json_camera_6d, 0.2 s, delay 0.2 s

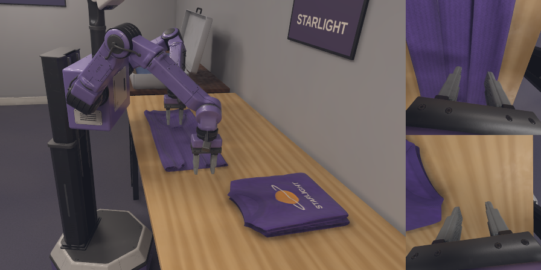R 4 115 1087, -7 90 42, -98 1 -17, 46. L -130 -62 1475, -6 90 43, -99 2 -17, 46. Base. Camera 1494, 6 -90 -42
{"right": {"position": [0.004, 0.115, 1.087], "rotation": [0.161, 0.429, -0.889, -0.985, 0.009, -0.174], "gripper": 0.046}, "left": {"position": [-0.130, -0.062, 1.475], "rotation": [0.162, 0.430, -0.888, -0.985, 0.016, -0.172], "gripper": 0.046}, "base": [0.000, 0.000, 0.000]}

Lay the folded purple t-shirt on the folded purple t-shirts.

{"right": {"position": [0.037, 0.106, 1.117], "rotation": [0.411, 0.407, -0.816, -0.909, 0.121, -0.398], "gripper": 0.046}, "left": {"position": [-0.136, -0.045, 1.444], "rotation": [0.412, 0.406, -0.816, -0.909, 0.123, -0.398], "gripper": 0.046}, "base": [0.000, 0.000, 0.000]}
